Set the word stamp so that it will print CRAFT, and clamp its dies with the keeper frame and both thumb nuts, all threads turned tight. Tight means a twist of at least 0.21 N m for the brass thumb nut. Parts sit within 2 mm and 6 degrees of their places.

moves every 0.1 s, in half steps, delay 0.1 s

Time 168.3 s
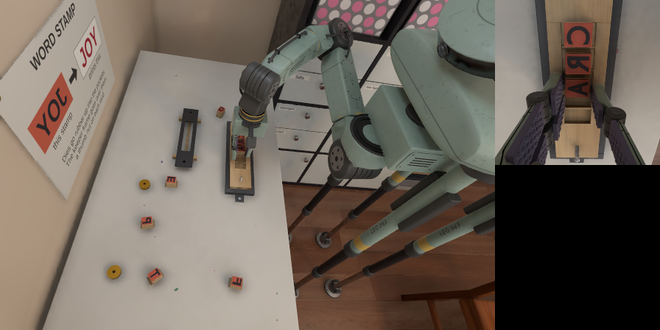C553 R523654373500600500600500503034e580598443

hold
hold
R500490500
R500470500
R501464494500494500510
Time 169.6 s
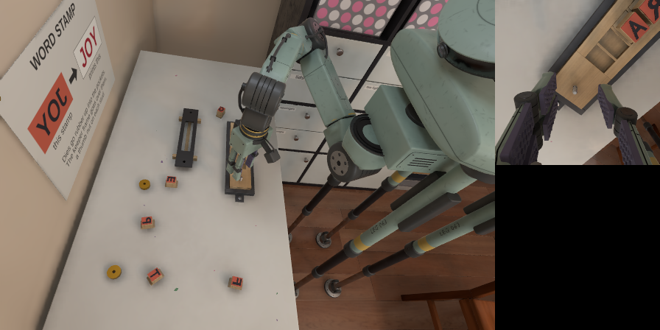C553 R522646352500600500569500572044e556599434

R498500400500404500500e397520423
R500500399500406500500e405518417
R501500400499408498500e416518411
R501500400499408498500e423520408
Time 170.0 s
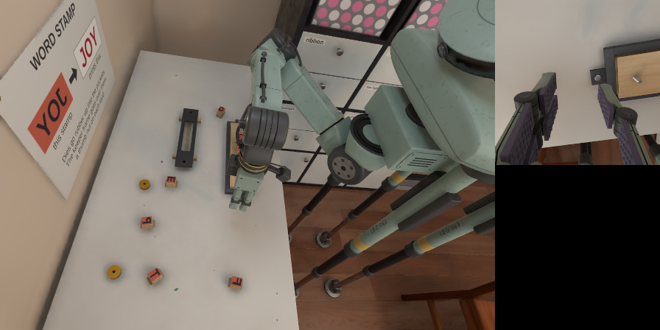C553 R521646330500600501505499600044e533602417

R501500400498406501500e432522403
R501500400498406501500e440522400
R503502399500406500500e458498404
R503504406500408500500e472488408
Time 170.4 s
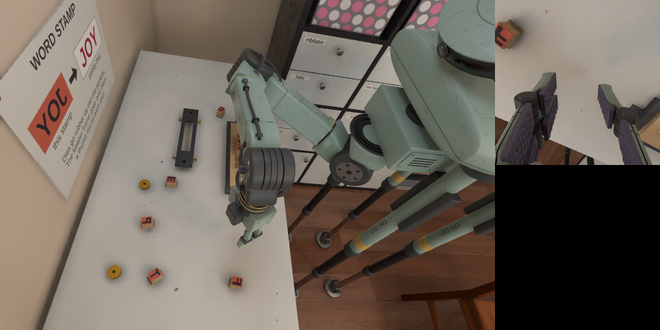C553 R522646308500600500439500580044e518606395

R505506418498414501500e476504420
R502512438498430501500e479520438
R501520459498452501500e485522458
R501518479498476501500e492516483
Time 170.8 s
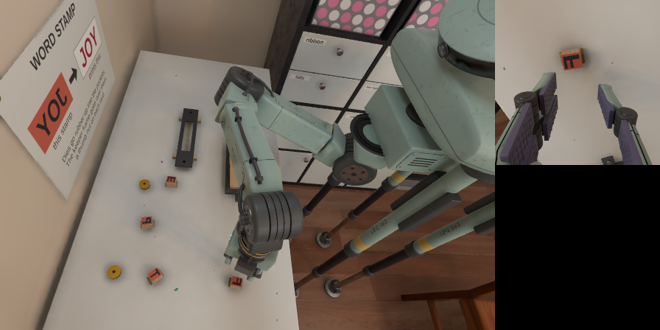C553 R523648290500600501404500529044e513607377

R501510492e496508495
R499502498498498501500e500502503
hold
hold
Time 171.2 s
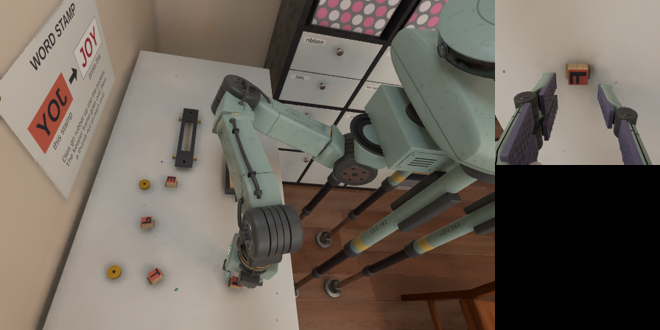C553 R522650287499600500402499518044e512609375

R501512502
R500526503500500497496
R498532501
R500528500500500500490
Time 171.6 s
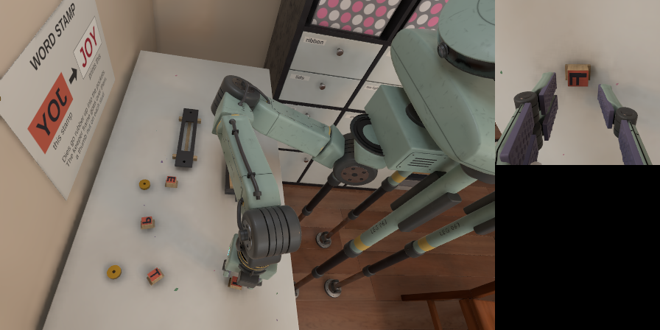C553 R522654288500600500402500518042e511612375

R500522500
R500512500
R500506500
hold
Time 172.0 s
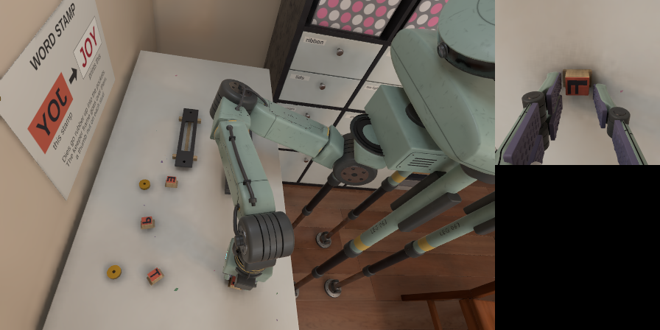C553 R522658288500600500402500518033e511613375

hold
R500500500500500500478
hold
hold
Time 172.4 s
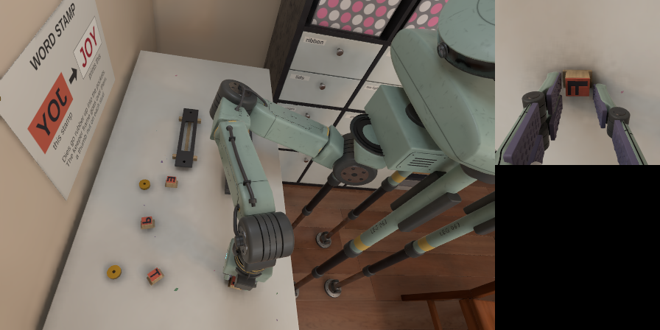C553 R522658288500600500402500518029e511613375

hold
hold
hold
hold
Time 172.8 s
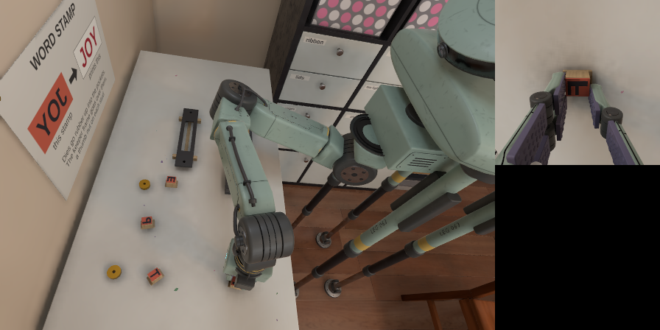C553 R522658288500600500402500518023e511613375

hold
hold
hold
R500470500
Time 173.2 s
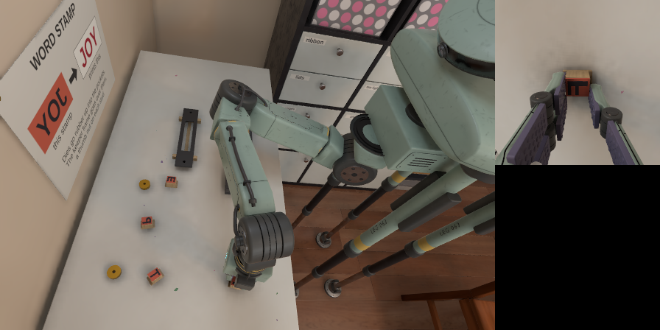C553 R522658288500600500402500518023e511613375

R501442502500502500500e509464498
R502436509500512500500
R500452520500526500500
R498466540500548500500
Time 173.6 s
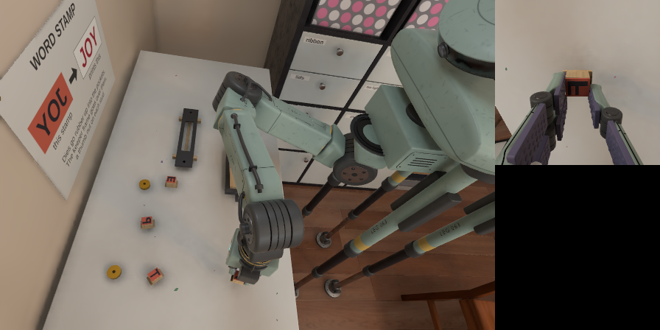C553 R523646290500600500404500527023e513606377

R500478558500570500500
R501490576499584498500e535470581
R500496588499592498500e548468597
R500498594500594500500e555472599
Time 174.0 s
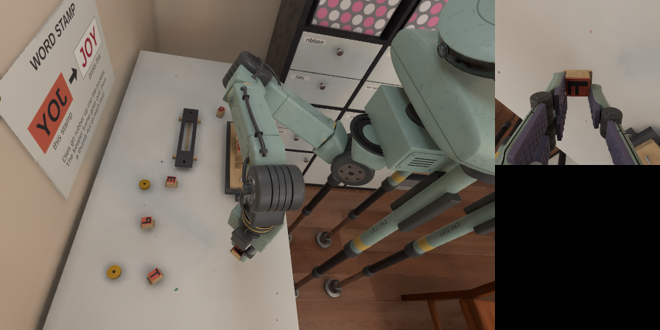C553 R523643305500600499435500576023e520600394

R501500596502594499500e562474596
R501500596500594497500e571476592
R500500594500594500500e579478588
R499500597500596500500e570504583
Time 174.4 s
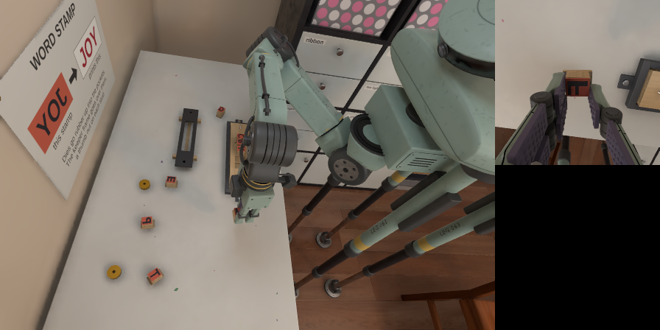C553 R523643326499600499499501600023e535595414

R501500596502596499500e569510576
R500502594500596497500
R501500596502596499500
R501500596500594500500
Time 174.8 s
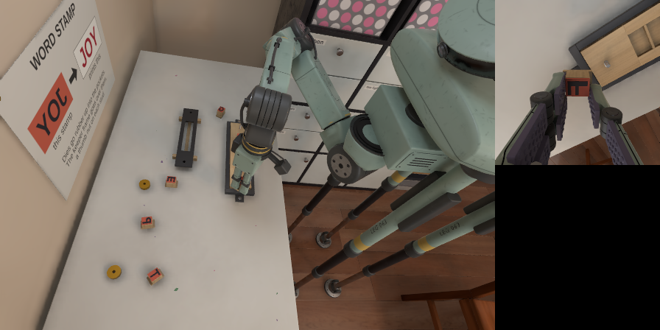C553 R523643346500600499566501575023e553596430

R500500591500592500500e585510550
R501500583502590499500e574512539
R500502566502578499500
R500504546503558500500
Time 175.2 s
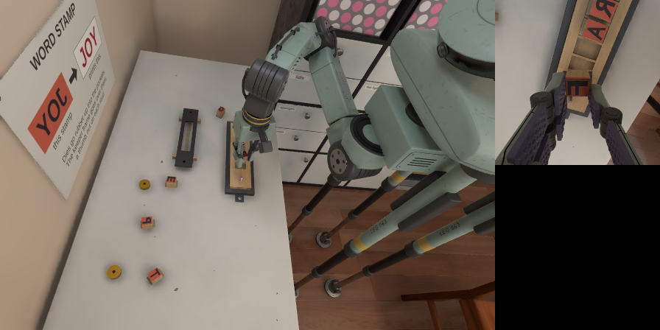C553 R523643362500600499596500527023e567597438

R499506528501538502500
R500520513500516500500
R498536504500504500500
R500536500
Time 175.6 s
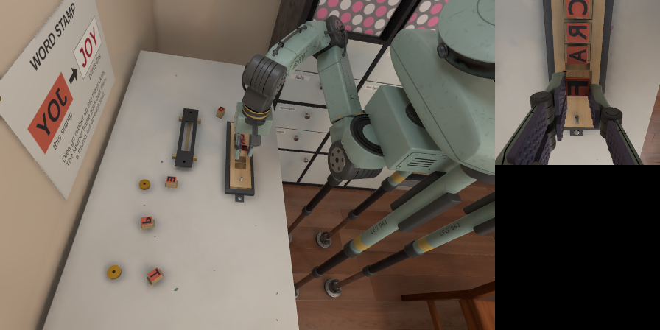C553 R523648368500600500600500503023e575597441

R500522500
R500510500
hold
hold
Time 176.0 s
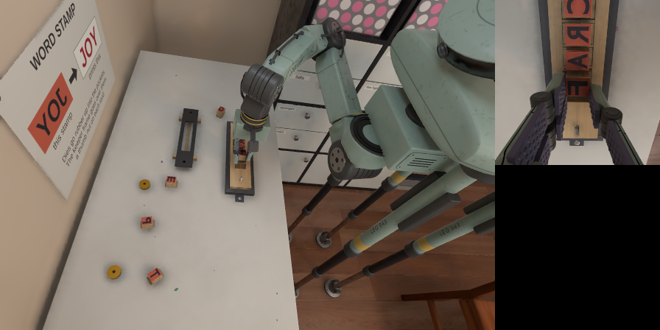C553 R523651367500600500600500504023e574598441

hold
R500500500
R500504500
R500506500
R500506500
R500508500
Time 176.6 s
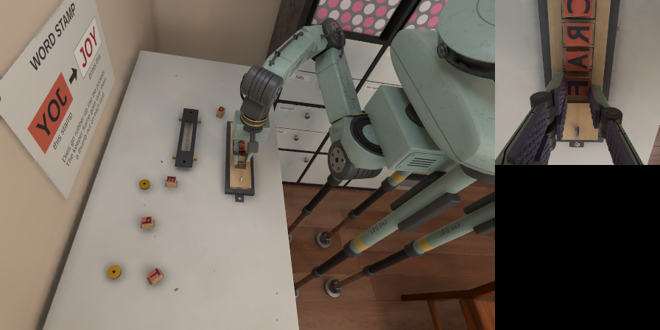C553 R523652367500600500600500504023e574599441

R500508500
R500508500
R500508500
R500506500
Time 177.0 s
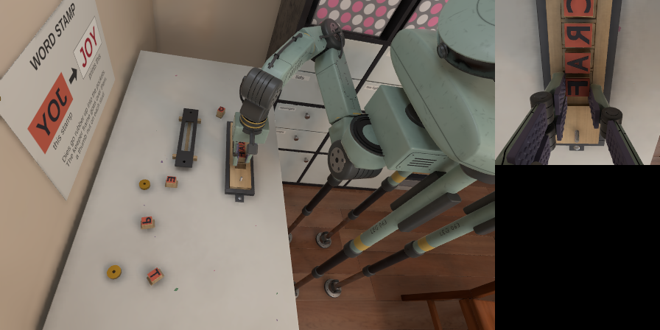C553 R523654367500600500600500504023e574599441

hold
hold
R500502500500500500511
hold
hold
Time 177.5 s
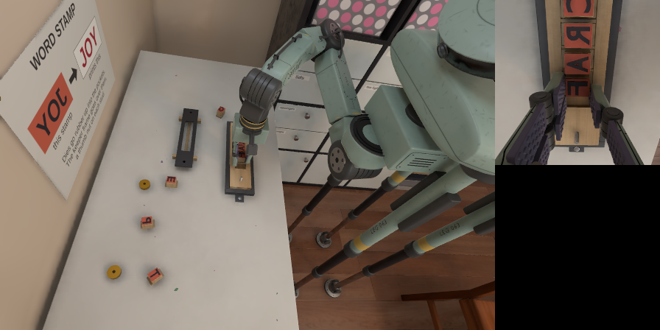C553 R523654367500600500600500504027e574599441

hold
R500490500
R500472500
R497464492500500500510
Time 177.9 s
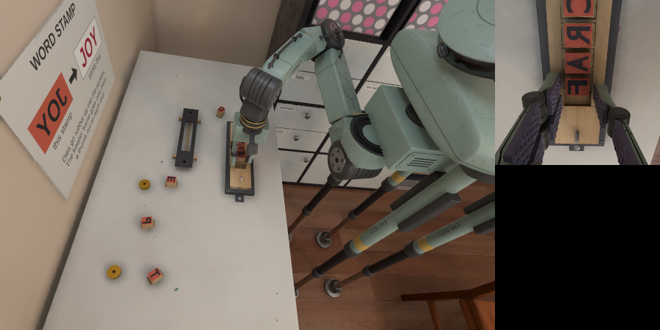C553 R523652367500600500600500504034e574599441

R489472483500498500500
R478482462500494500500
R461488437500490500500
R449494415500484500500e389500449
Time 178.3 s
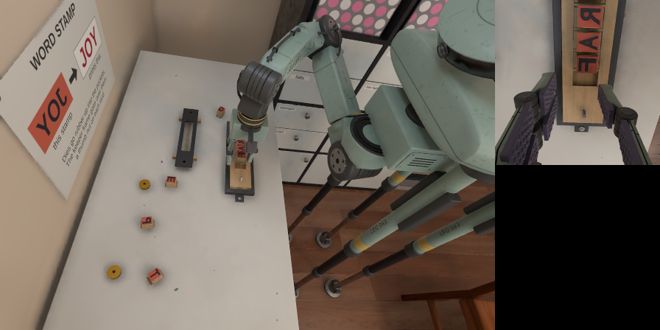C553 R519647362500600500600500507044e570596438

R442498406500480500500e381508438
R440500400500476500500
R441498401500474500500
R439498398498468501500
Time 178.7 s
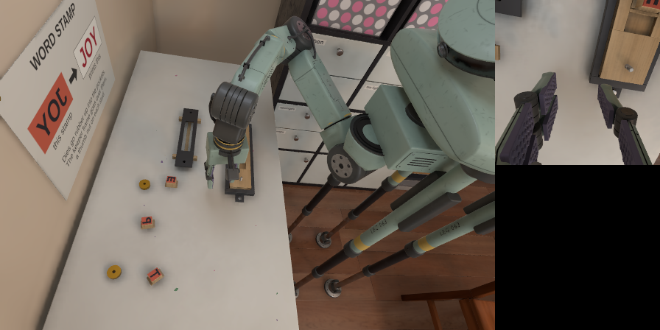C553 R505646338501600501597499524044e541595420

R437500400500464503500
R440502400500464503500
R439500398498466501500e436508405
R437500400498470501500e447506402
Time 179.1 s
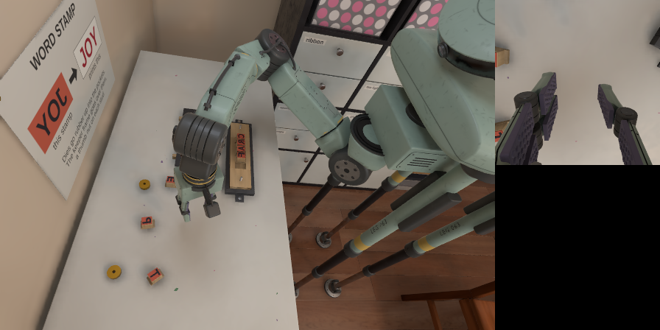C553 R494646319501600501589499546044e528596405

R437500400498474504500
R442502403498478504500
R446506411498484501500
R455514429498488501500
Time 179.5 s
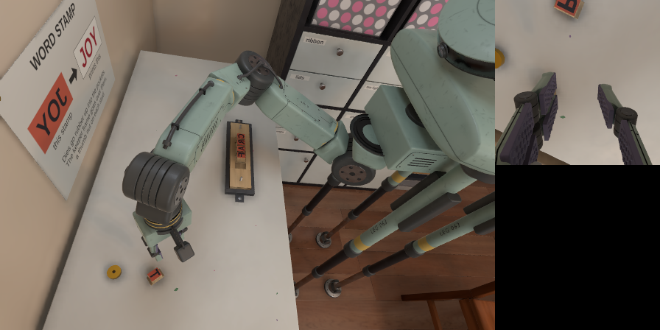C553 R480647296501600501578499562044e515600377

R469522453500492503500e488512451
R482518476e496504478
R494508492
R497502500498500501500
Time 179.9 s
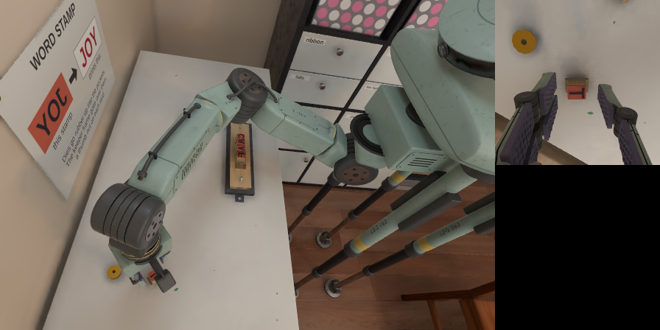C553 R476650289500600501576499565044e513601370

hold
hold
hold
R502514499
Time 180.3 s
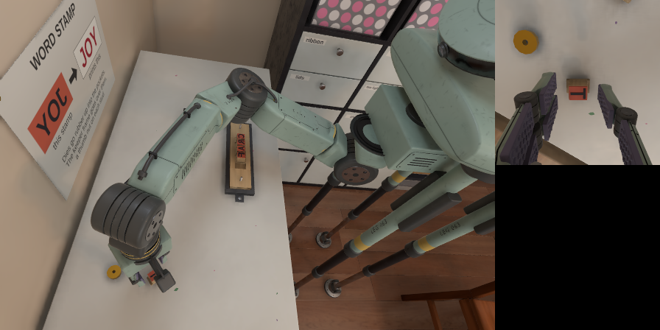C553 R475650289500600500576500565044e513601370

R503528498500498500496
R502534499
R500528500500500500491
R500520500
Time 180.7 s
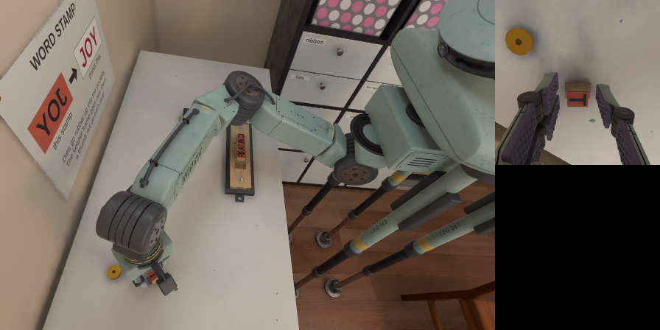C553 R476656289500600500576500565036e512604371

R500514500
hold
hold
R500500500500500500478
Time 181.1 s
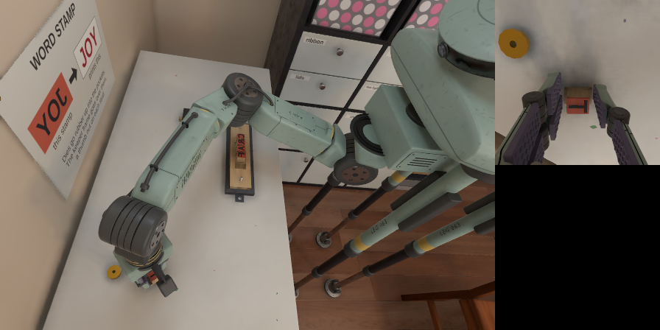C553 R476658289500600500576500565033e512605371

hold
hold
hold
hold
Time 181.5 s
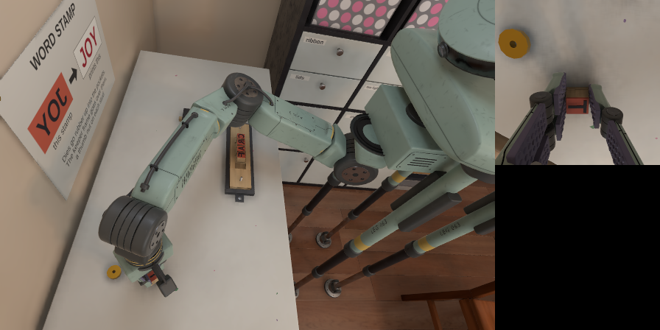C553 R476658289500600500576500565023e512605371

hold
hold
hold
R500470500
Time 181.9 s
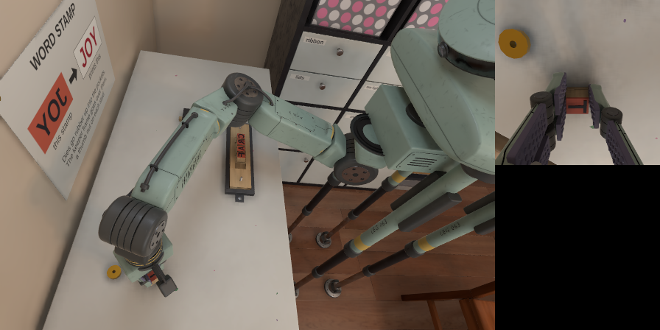C553 R476658289500600500576500565023e512605371

R501444502500498500500e510472497
R509438511500490500500e512470506
R517448525500476500500e512476521
R528466546500454500500e512488549
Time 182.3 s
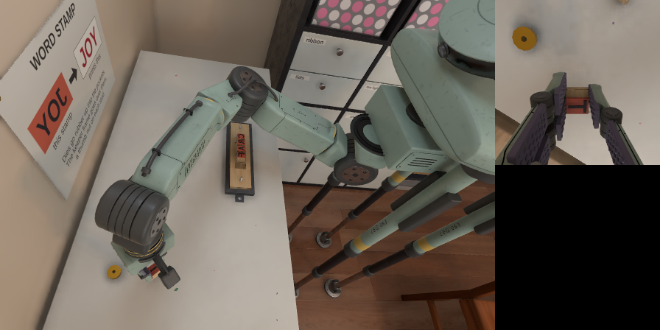C553 R478646291499600500570500572023e514600373

R543478565502436499500e515498572
R554490582502422499500e518510588
R558496591500412497500e522522597
R562500596502406496500e527528596
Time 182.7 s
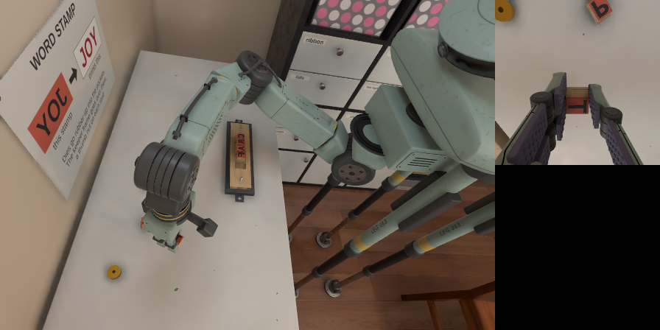C553 R488643308499600499522501598023e518602391

R562502596503408498500e533526591
R561502595503408498500e546512591
R561502595503408498500e560500593
R562502596502406499500e567502590
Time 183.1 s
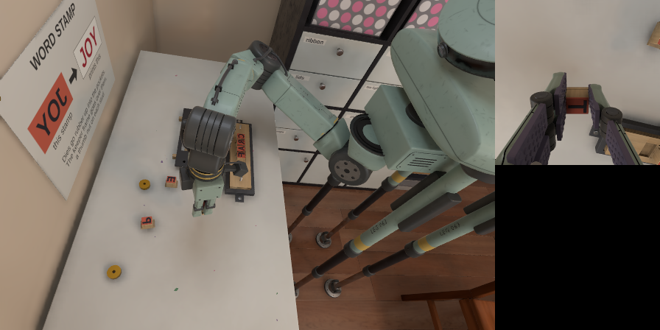C553 R501643328499600500455500589023e528605412

R562500596503408498500e575500586
R561500595502408496500e585496583
R563502593502408496500e594496579
R558504587502414499500e590510570
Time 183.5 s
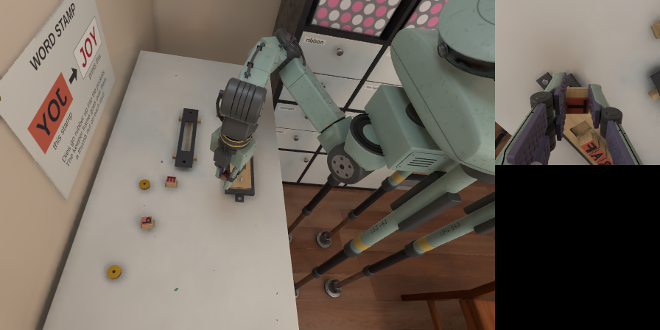C553 R513643346499600499412500548023e541605426

R549504576502426499500e586506555
R536504556503444498500e572492537
R523506533502466496500e550484519
R509520515500484497500e526496510
